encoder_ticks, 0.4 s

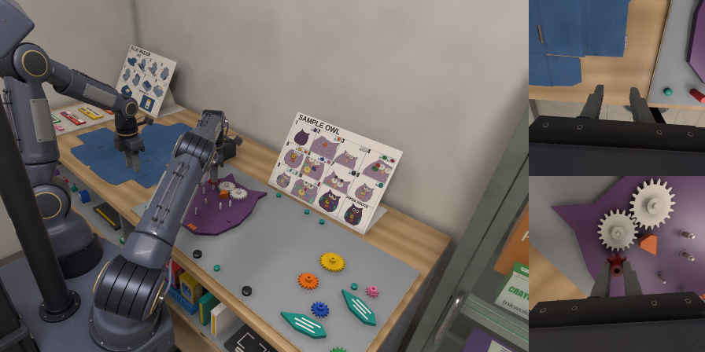R joints -33 73 5 39 -22 81 70, 570 129 76, 0 0 -100, -49 -87 0, 18. L joints -19 11 -37 112 -16 55 -8, 375 333 112, 0 0 -100, 0 -100 0, 38. Torso joints 507. Base. Camera -141 -694 799, 65 53 -55, 67 -74 7
1678,2879,2106,2489,1801,2965,2842,18,1829,2175,1630,3318,1871,2669,1954,38,507,0,0,2048

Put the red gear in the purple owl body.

1679,2875,2106,2496,1801,2962,2842,0,1829,2174,1630,3318,1871,2669,1954,38,507,0,0,2048
